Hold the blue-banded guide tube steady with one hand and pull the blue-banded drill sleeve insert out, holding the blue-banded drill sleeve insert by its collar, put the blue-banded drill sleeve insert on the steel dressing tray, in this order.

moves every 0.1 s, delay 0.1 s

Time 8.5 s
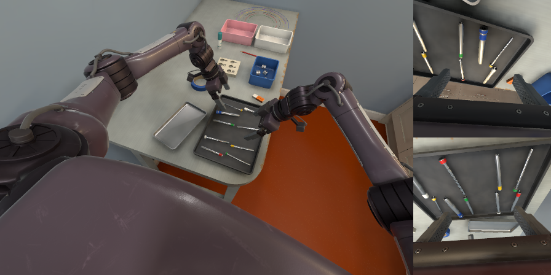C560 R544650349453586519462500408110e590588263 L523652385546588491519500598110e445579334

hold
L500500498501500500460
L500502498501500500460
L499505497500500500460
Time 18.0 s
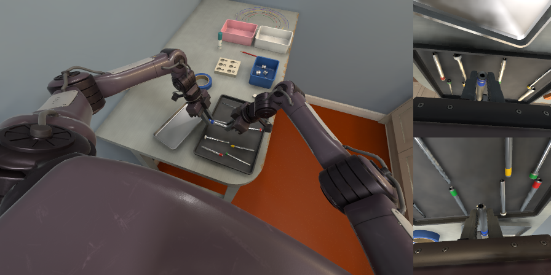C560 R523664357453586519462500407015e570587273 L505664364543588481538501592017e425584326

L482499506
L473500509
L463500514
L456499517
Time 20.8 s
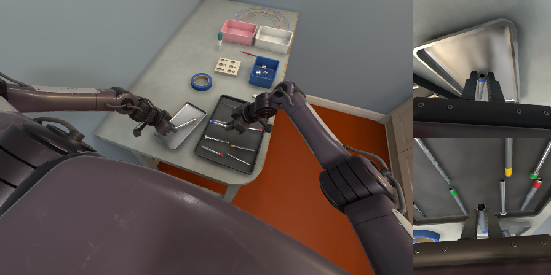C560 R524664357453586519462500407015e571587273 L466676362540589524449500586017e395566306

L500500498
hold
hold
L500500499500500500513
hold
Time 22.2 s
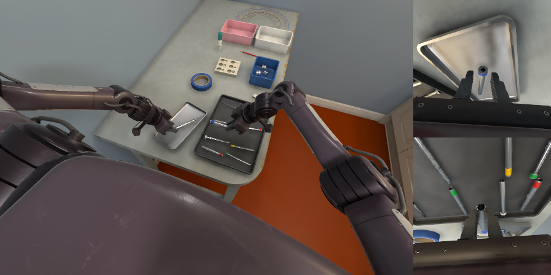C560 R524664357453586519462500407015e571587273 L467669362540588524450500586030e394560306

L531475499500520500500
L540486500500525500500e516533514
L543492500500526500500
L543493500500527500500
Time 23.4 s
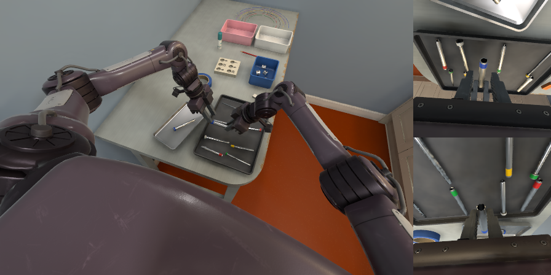C560 R523664357453586519462500407015e570588272 L508656363543588482539499592030e424583326

hold
hold
L507510497
L512520495
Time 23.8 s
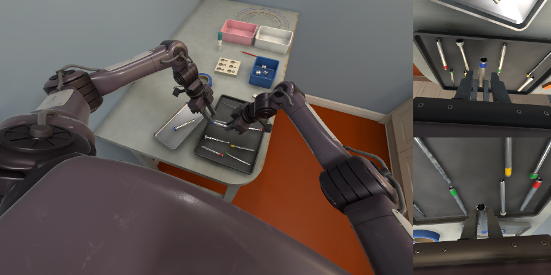C560 R523664357453586519462500407015e571588273 L509656363543588483538499592030e426584326

L511520494
L508514496501500500500
L504507496
hold
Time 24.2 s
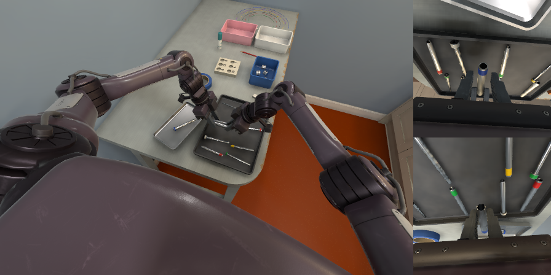C560 R523664357453586519462500407015e570588272 L513665361543588483539499592030e428587325

hold
L500499499500500500470
hold
hold
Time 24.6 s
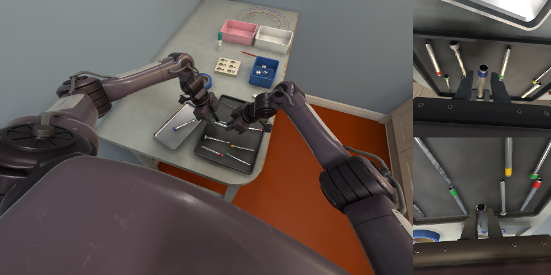C560 R523664357453586519462500407015e570588273 L513665362543588483539499592030e429587326

hold
hold
hold
hold
hold
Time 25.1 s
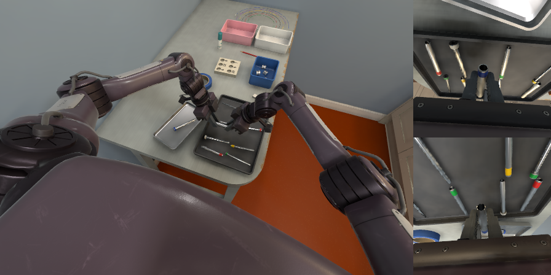C560 R523664357453586519462500407015e570588272 L513665362543588483539499592015e429587326

R500499497500500500515
hold
hold
hold
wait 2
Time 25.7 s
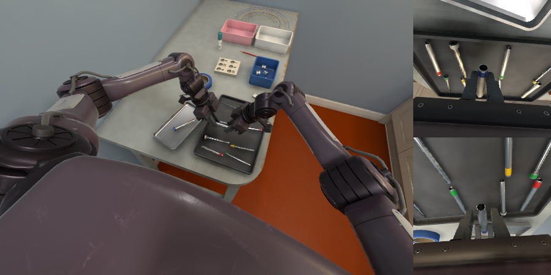C560 R523664357453586519462500407030e570588272 L513665362543588483539499592015e429587326

R504496496
R511493493
R523487488500500500508
R536480484
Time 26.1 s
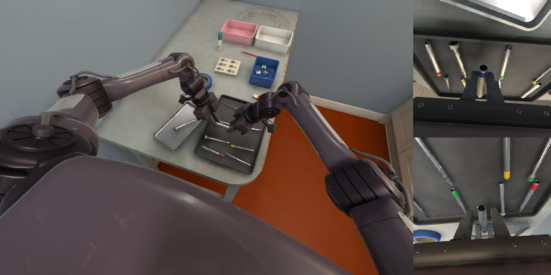C560 R527663355453586519462500407030e573588271 L513665361543588483539499592015e429587325

R544476481500500501519
R545475480
R538479483500500500526
R526485488
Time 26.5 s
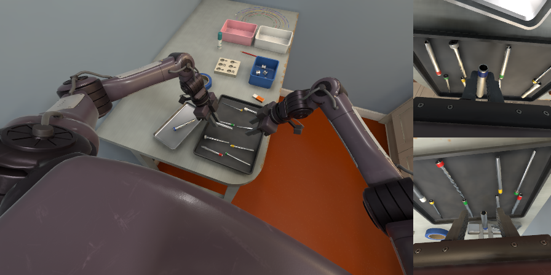C560 R547652348453586519462500408060e591589261 L513665362543588483539499592015e428587326

R513491493
hold
R501499498
hold
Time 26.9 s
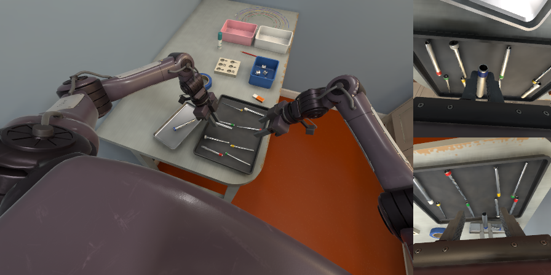C560 R551650346453586519462500408060e594589260 L513665362543588483539499592015e428587326

hold
hold
L504499506500498500500
L508499516500495500500
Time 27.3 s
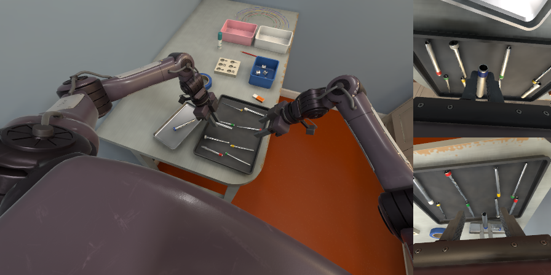C560 R551650346453586519462500408060e594589260 L513665362543588483538499592015e428587326

L515499530500492500500
L520501542500489500500
L520510542500489500500
L516519534501490501500
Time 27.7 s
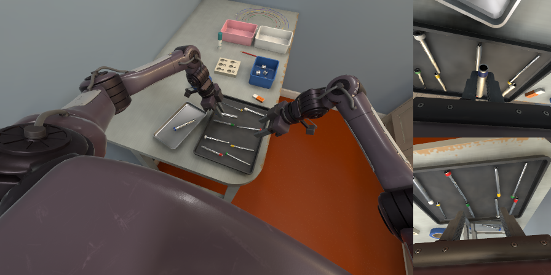C560 R551650346453586519462500408060e594589260 L521667380546588488524500597015e445587331

L509521518501494501500
L502518504
L499512498
L499506497
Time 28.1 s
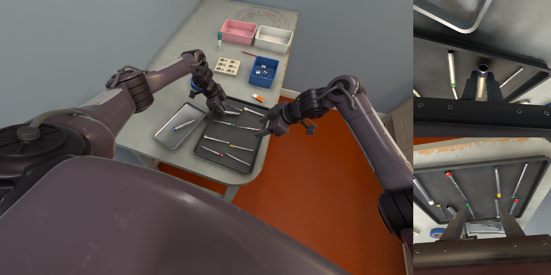C560 R551650346453586519462500408060e594589260 L523676385546589491519500598015e455588331

hold
hold
hold
hold
hold
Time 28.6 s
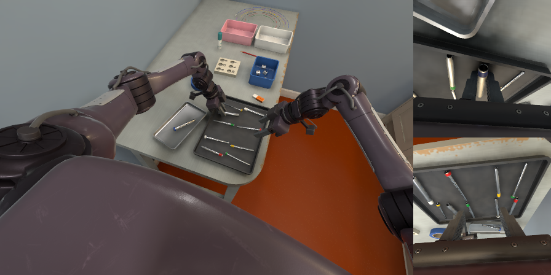C560 R551650346453586519462500408060e594589260 L523677385546589491519500598015e455588331

L499498497
hold
L500498497
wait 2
L500498497500500500512
hold
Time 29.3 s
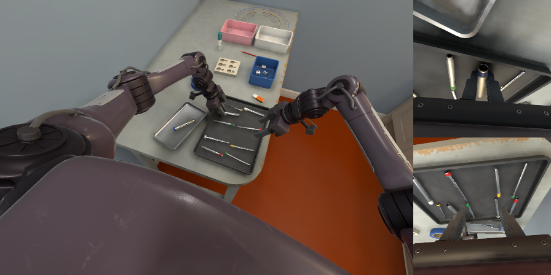C560 R551650346453586519462500408060e594589260 L523677385545589491519500598015e455588331

hold
hold
hold
hold
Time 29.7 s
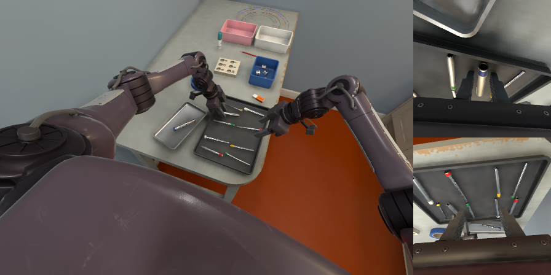C560 R551650346453586519462500408060e594589260 L523676385546589491519500598027e455588331

L499497497
L499492497
L500484497500500500503
L500471497
L500461498500500500518
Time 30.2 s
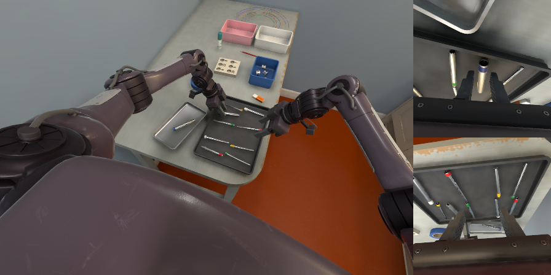C560 R551650346453586519462500408060e594589260 L523672384546589491519500598027e450586331

R500499498 L500456498
L500457497500500500523
L501468497
L500481498
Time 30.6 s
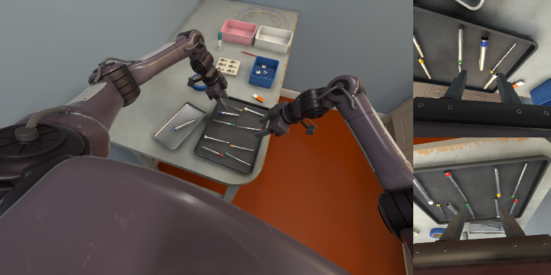C560 R551650346453586519462500408060e594589260 L523653385546589492518500598060e445582333

L500490499
hold
L500499498
hold
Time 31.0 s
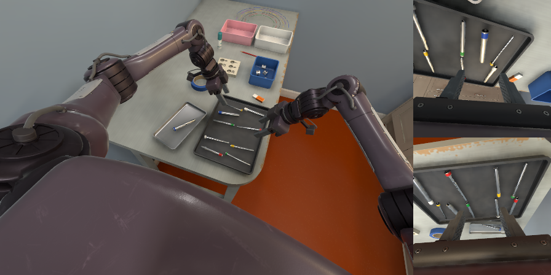C560 R551650346453586519462500408060e594589260 L523650385546589491519500598060e444581333

hold
hold
hold
L501500498
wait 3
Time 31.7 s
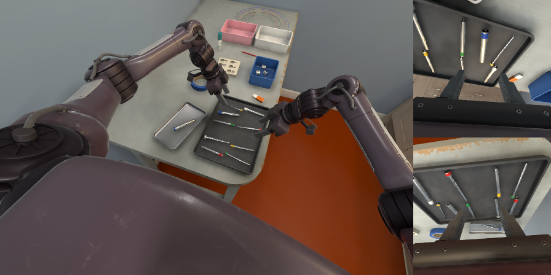C560 R551650346453586519462500408060e594589260 L523650385546589491519500598060e445581333

hold
hold
hold
hold
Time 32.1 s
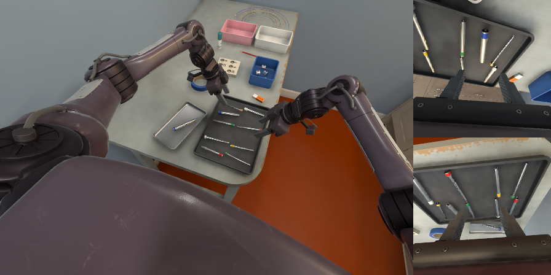C560 R551650346453586519462500408060e594589260 L523650385546589491519500598060e445581333

hold
hold
hold
hold
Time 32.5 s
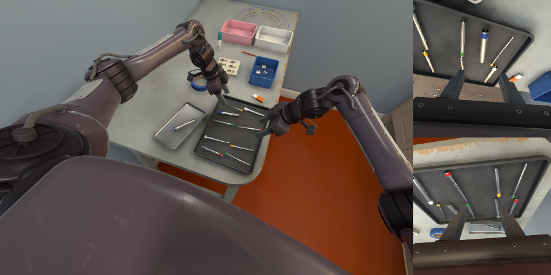C560 R551650346453586519462500408060e594589260 L523650385546589491519500598060e445581333

done
